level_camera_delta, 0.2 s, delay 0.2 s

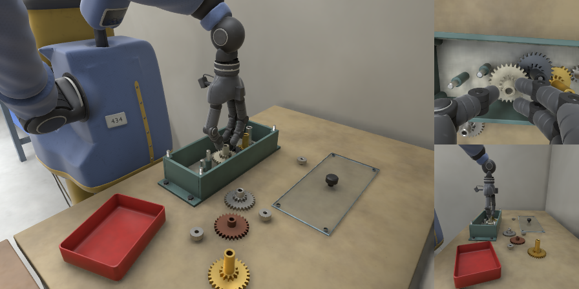R 22 371 703, -1 100 -1, 67 1 74, 19, tips 0 -21 177, 15 20 178, -15 20 178. Base. Camera 1283, 0 48 88, 100 0 0

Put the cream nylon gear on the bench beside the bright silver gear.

R500515499500500500489t500507500i500495500m500494500 B500500500
